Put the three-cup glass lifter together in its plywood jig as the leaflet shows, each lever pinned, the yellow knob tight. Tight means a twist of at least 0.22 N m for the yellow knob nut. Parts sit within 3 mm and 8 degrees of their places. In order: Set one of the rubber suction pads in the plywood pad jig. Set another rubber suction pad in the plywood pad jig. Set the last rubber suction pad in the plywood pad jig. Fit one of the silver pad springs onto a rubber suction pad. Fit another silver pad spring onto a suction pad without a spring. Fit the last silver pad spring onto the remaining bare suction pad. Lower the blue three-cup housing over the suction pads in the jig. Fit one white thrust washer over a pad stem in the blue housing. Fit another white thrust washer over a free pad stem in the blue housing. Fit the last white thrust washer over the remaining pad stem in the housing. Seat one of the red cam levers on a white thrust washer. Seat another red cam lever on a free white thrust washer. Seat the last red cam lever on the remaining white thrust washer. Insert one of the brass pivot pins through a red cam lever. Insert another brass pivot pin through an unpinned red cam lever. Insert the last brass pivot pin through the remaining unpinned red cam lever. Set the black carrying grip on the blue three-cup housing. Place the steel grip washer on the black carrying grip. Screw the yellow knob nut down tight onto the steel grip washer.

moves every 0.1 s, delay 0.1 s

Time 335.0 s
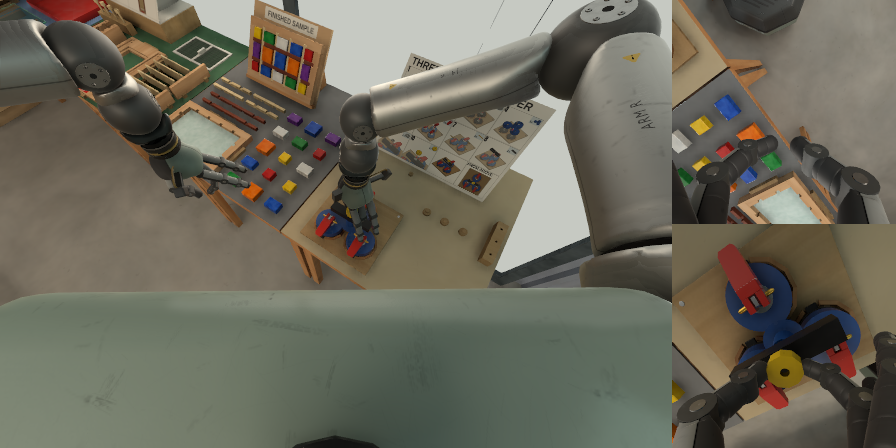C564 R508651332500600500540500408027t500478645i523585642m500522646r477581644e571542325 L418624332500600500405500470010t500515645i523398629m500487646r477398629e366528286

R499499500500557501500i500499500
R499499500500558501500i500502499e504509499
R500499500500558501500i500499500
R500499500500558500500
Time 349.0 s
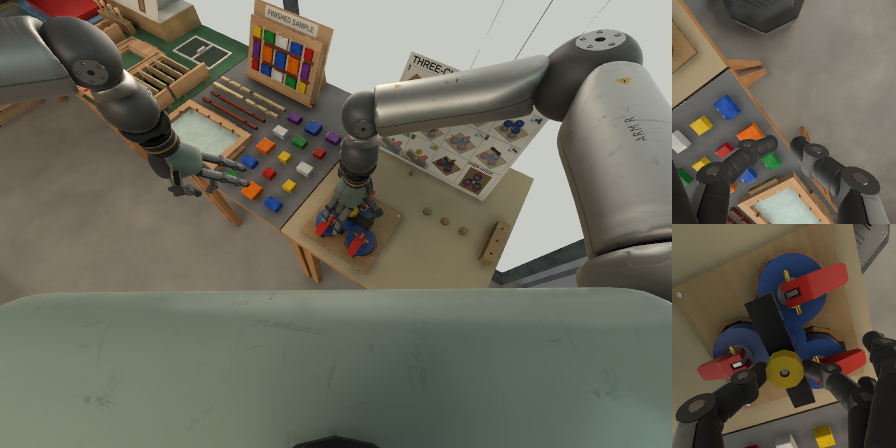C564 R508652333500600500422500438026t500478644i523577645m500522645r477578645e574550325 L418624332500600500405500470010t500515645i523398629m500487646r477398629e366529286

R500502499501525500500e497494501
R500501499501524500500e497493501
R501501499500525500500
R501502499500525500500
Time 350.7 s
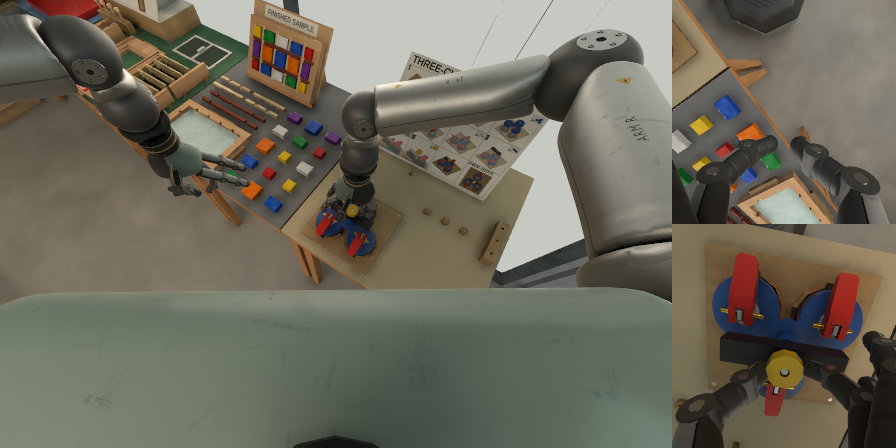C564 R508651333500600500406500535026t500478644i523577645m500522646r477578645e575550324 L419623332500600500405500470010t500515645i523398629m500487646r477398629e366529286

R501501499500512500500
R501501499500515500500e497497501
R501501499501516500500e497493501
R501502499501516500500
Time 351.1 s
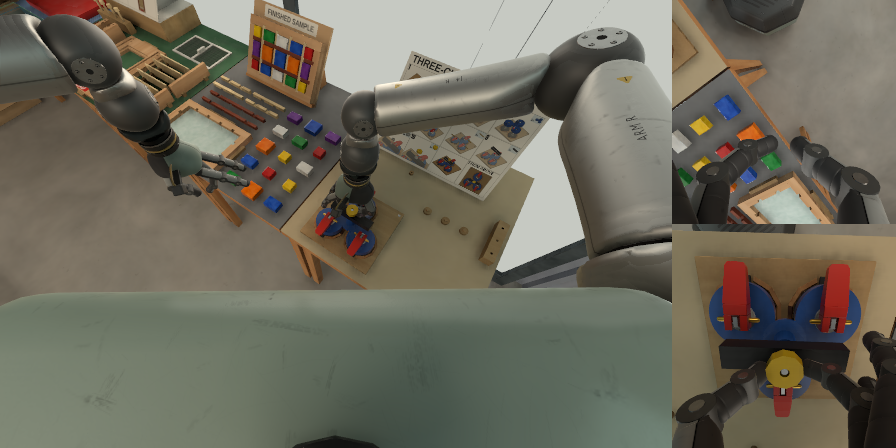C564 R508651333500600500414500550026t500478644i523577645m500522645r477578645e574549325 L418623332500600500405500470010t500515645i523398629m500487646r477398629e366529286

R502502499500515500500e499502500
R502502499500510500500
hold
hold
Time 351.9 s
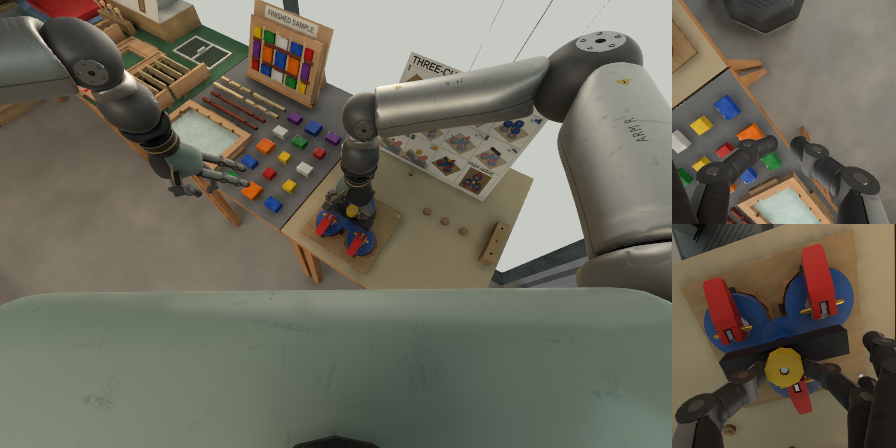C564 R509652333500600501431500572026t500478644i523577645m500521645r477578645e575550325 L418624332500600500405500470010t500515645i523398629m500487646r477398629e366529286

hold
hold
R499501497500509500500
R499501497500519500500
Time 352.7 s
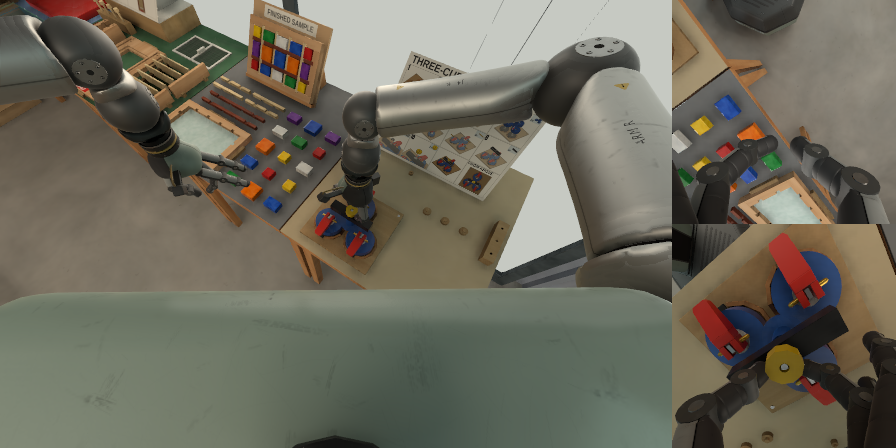C564 R509652333501600500462500593025t500479644i523577645m500521645r477578645e575551324 L418623332500600500405500470010t500515645i523398629m500487646r477398629e366529286

R497501497500514501500
hold
hold
hold
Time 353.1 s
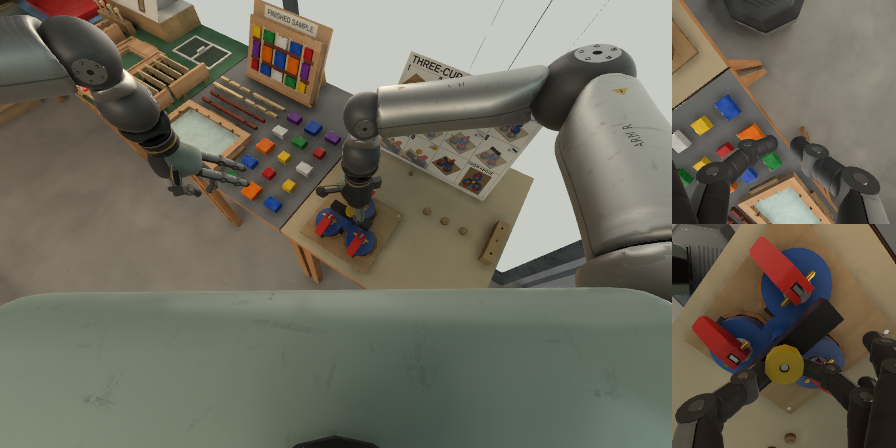C564 R509652333500600500477500597025t500479644i523577645m500521645r477578645e576553324 L418623332500600500405500470010t500515645i523398629m500487646r477398629e366529286

hold
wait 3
R500499499500500500500
hold
hold
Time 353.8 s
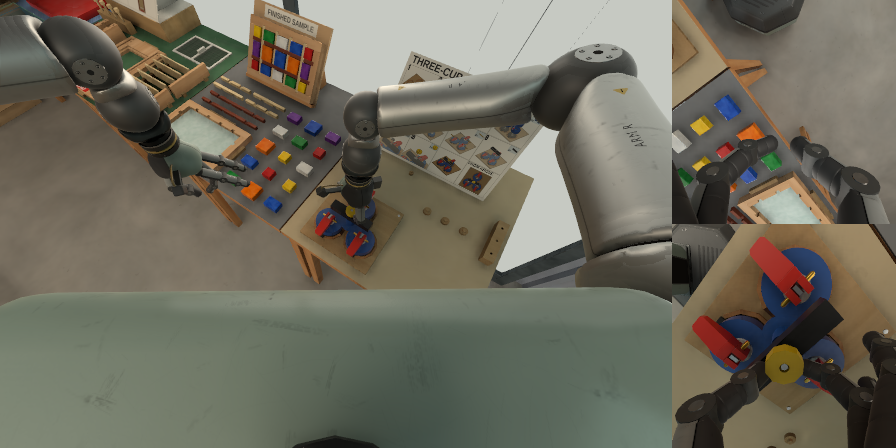C564 R509652333501600500477500597025t500478644i523577645m500521645r477578645e576553324 L418623332500600500405500470010t500515645i523398629m500487646r477398629e366529286

hold
R501499499500500500500
hold
hold
hold
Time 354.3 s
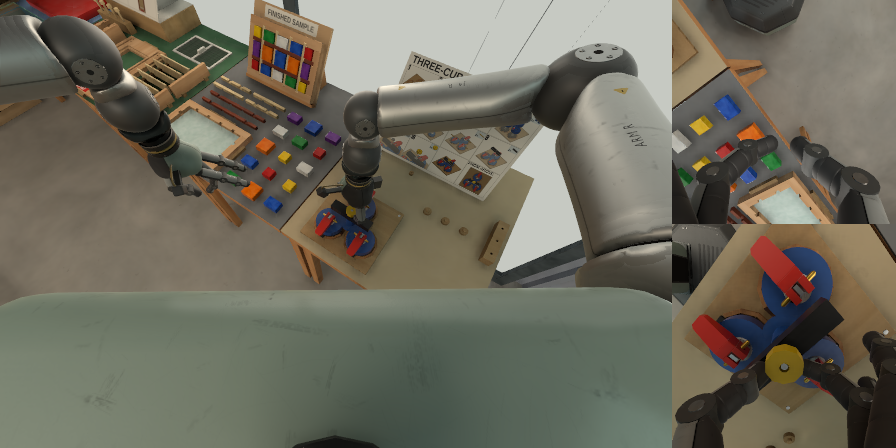C564 R510652333501600500476500597025t500478644i523577645m500521645r477578645e576553324 L418623332500600500405500470010t500515645i523398629m500487646r477398629e366529286

Rt500516494m500476490
Rt500507498m500490497
Rt500499500m500500501
Rm500501500
Rt500499500
Rm500500499
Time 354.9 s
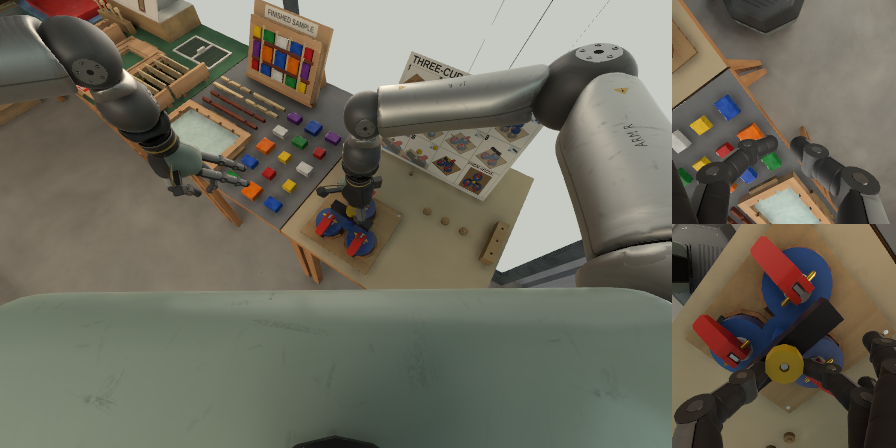C564 R510652333501600500476500597028t500477644i523577645m500523646r477578645e576553324 L418623332500600500405500470010t500515645i523398629m500487646r477398629e366529286

Rt500498500m500501500
Rt500496500m500504500
Rt500495500
Ri500506497r500506497
Ri500515492r500513493
R500491498500501500500i500517491m500501500r500514492e499491501
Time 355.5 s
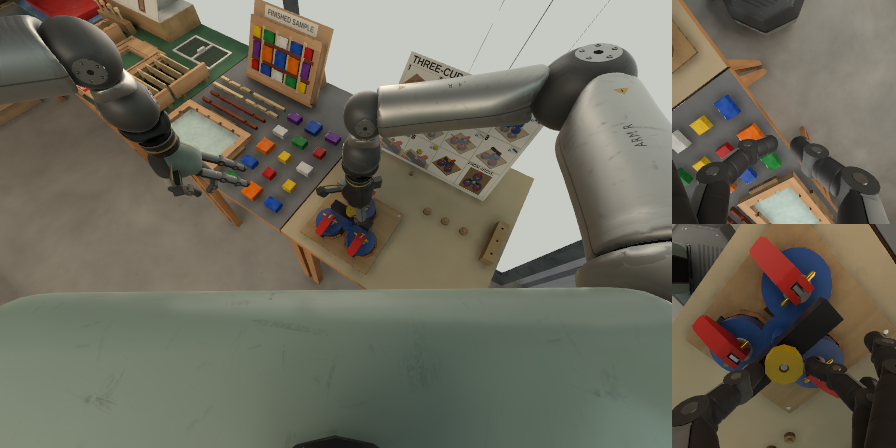C564 R510652333501600500477500597038t500472644i523580644m500527646r477581643e576553324 L418623332500600500405500470010t500515645i523398629m500487646r477398629e366529286

R500482498500500501500t500499501i500516490r500513492e499478502
R513479499500493501500t500499501i500511491m500501501r500511493e513477498
R531481499500486500500r500509494e529481493
R544482499500481500500t500499500i500504496r500506495e534471488
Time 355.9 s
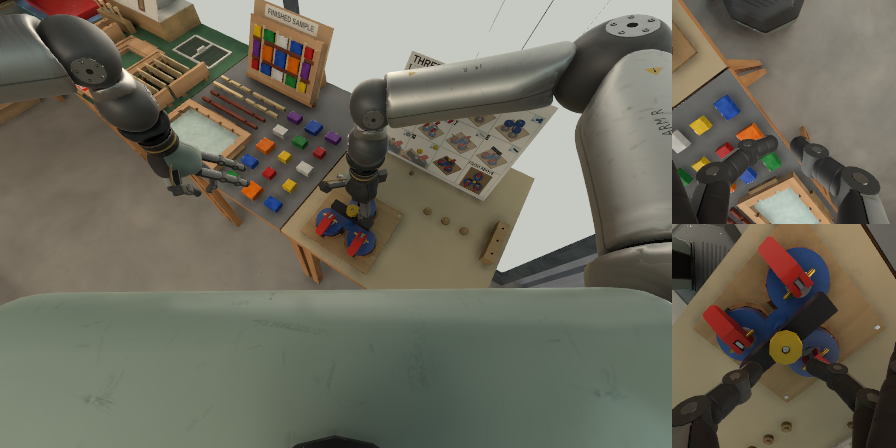C564 R514644332500600500470500595040t500470645i523598633m500528646r477598633e579546324 L419623332500600500405500470010t500515645i523398629m500487646r477398629e367529286

R548483499500479500500i500504496r500503497e538470484
R549483499499478500500i500504496r500502498e541479480
R549483500499477500500e540485477
R549482500500477499500r500503498e541485474
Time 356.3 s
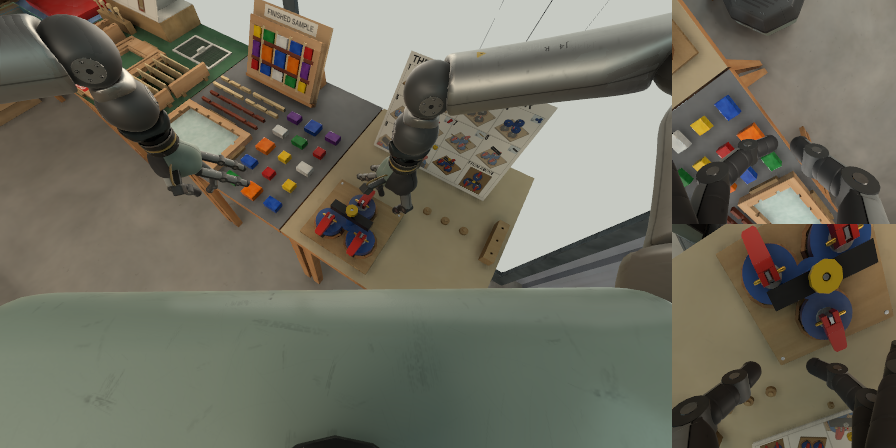C564 R533637333500600500442500581041t500470645i523597634m500528647r477599632e595535317 L418623332500600500405500470010t500515645i523398629m500487646r477398629e366529286

R549483499500478499500r500504496e538488472
R549483499499478499500r500503497e536489470
R548482500499478500500i500504497e532491469
R547483499500478500500
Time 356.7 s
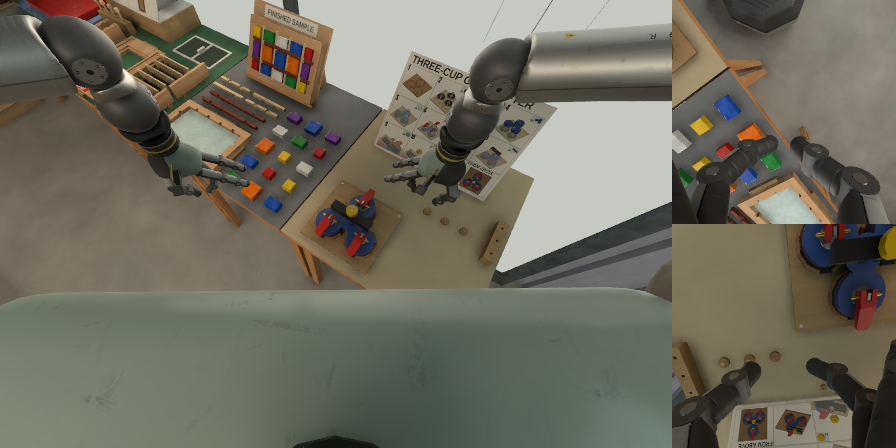C564 R554630333500600500418500557041t500469645i523597634m500528647r477602629e613529304 L418623332500600500405500470010t500515645i523398629m500487646r477398629e366529286

R544484499500479499500
R534488499500484499500i500504496
R523492499500489499500
R512496499499494499500i500504497
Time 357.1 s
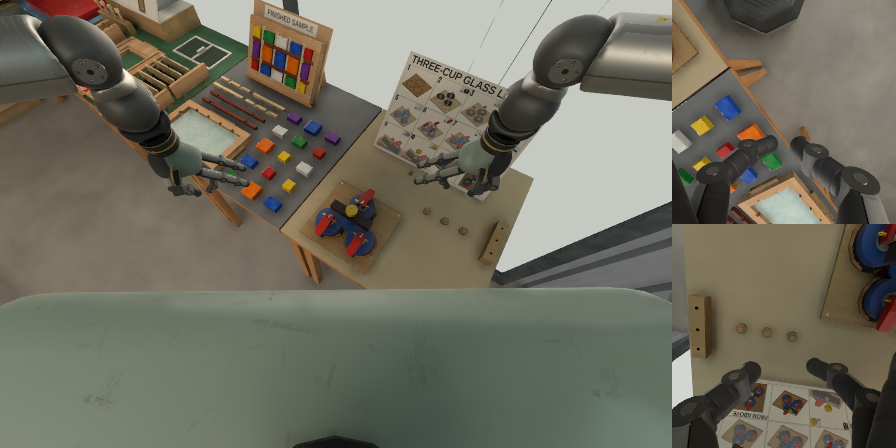C564 R570624333499600500406499534041t500469645i523600632m500528647r477603629e624528290 L418623332500600500405500470010t500515645i523398629m500487646r477398629e366529286

R503498500i500502498
Ri500504497
Ri500502498
Ri500501499
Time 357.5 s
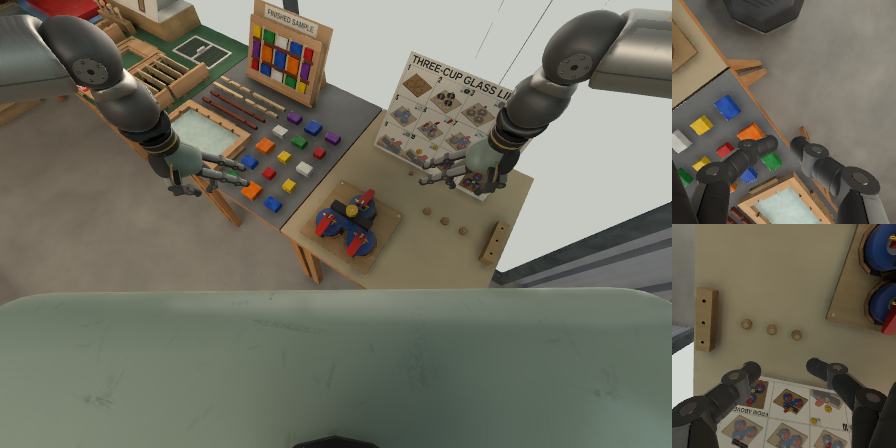C564 R573624333500600499404500529041t500469645i523603629m500528647r477603629e626528288 L418623332500600500405500470010t500515645i523398629m500487646r477398629e366529286

hold
Ri500502498
hold
hold
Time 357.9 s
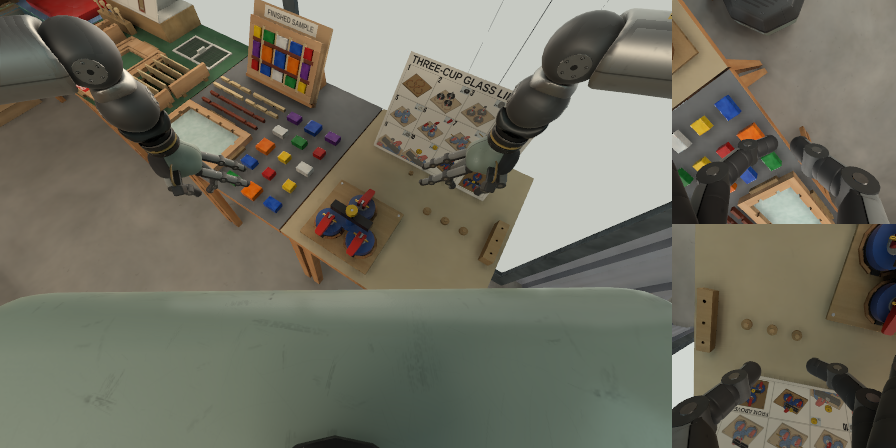C564 R573624333500600499404500529041t500469645i523601631m500528647r477603629e625528289 L418623332500600500405500470010t500515645i523398629m500487646r477398629e366529286

hold
hold
hold
hold
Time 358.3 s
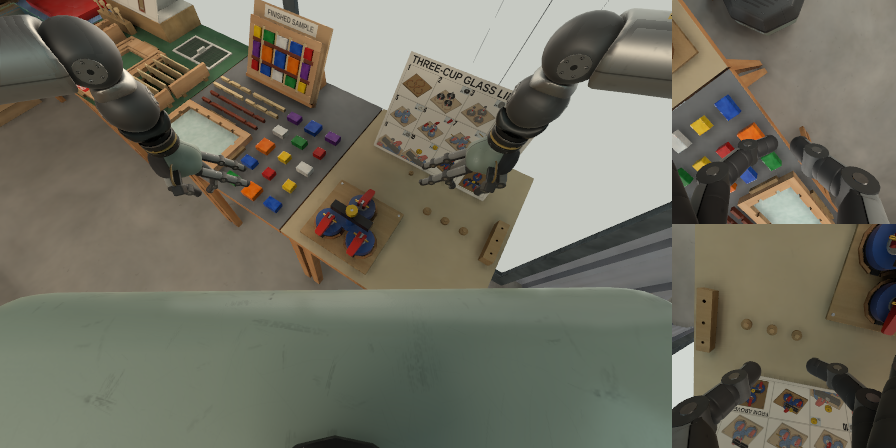C564 R573624333500600499404500529041t500469645i523601631m500528647r477603629e626528289 L418623332500600500405500470010t500515645i523398629m500487646r477398629e366529286

hold
hold
hold
hold
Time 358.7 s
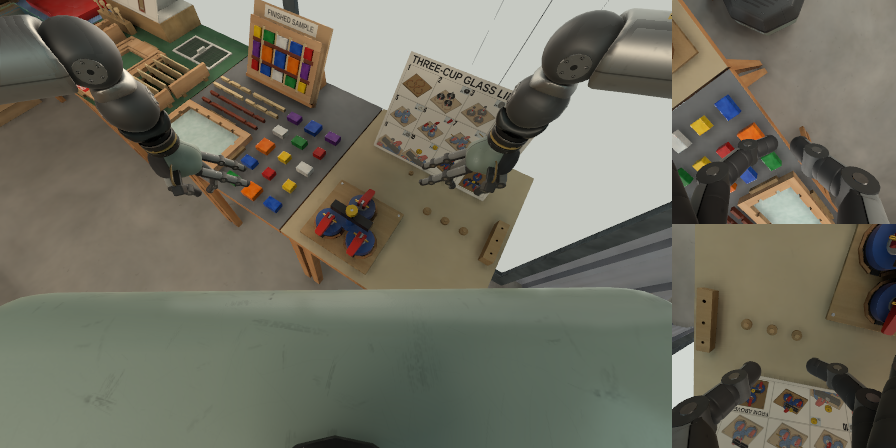C564 R573624333500600499404500529041t500469645i523601631m500528647r477603629e626528289 L418623332500600500405500470010t500515645i523398629m500487646r477398629e366529286

done
